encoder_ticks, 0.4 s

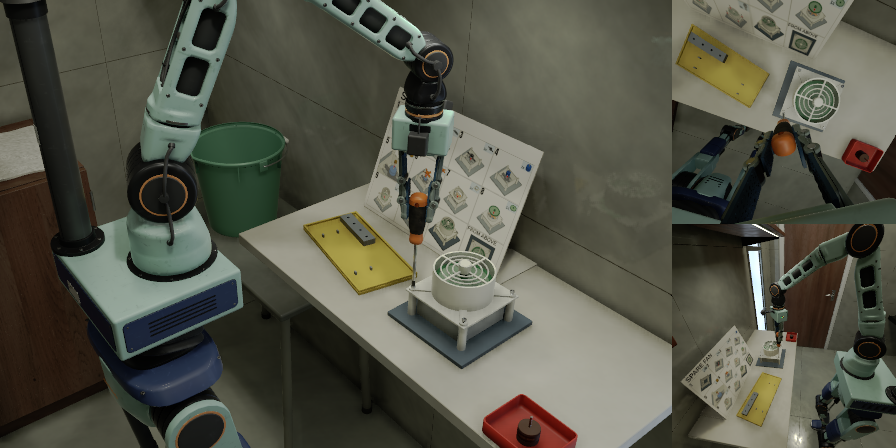R joints 23 16 2 110 -1 53 123, 436 -160 255, 0 0 -100, 59 -81 0, 31. Torso joints 445. Base. Camera -381 -992 955, 51 67 -54, 80 -61 0
2308,2235,2066,3302,2042,2654,3445,31,445,0,0,2048

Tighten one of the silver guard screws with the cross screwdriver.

2231,2232,1979,3307,2070,2651,3892,0,445,0,0,2048
